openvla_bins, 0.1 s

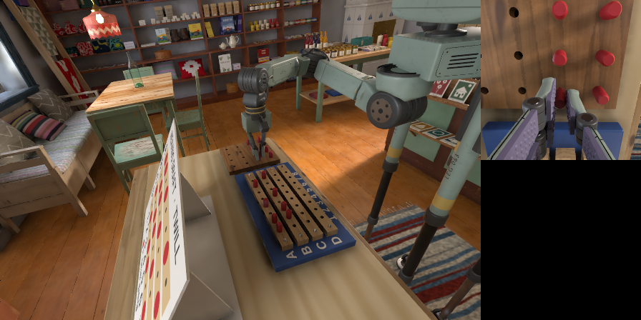R 64 -26 791, 11 84 54, 96 -23 17, 10. Base. Camera 472, -11 -83 -54

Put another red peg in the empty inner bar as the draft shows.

127 120 122 128 128 128 0 128 128 128
